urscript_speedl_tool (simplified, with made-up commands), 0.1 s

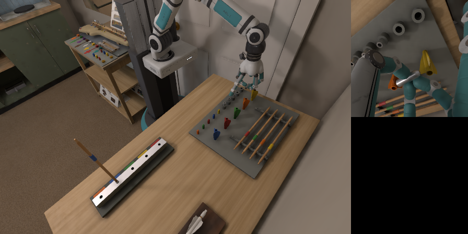R 290 618 683, 0 99 -12, 75 -8 -66, 10, tips 0 -13 133, 102 -33 138, 8 11 132, -7 11 132, -102 -33 138. Base. Camera 718, -9 76 64, 99 11 0

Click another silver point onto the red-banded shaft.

speedl(in_tool([0.078, 0.234, 0.043, -0.17, 0.08, -0.04]), a=5)
rq_move(244)
set_thumb([0.000, 0.000, 0.000])
set_index([0.000, 0.000, 0.000])
set_middle([0.000, 0.000, 0.000])
set_ring([0.000, 0.000, 0.000])
set_little([0.000, 0.000, 0.000])
set_base([0.000, 0.000, 0.00])
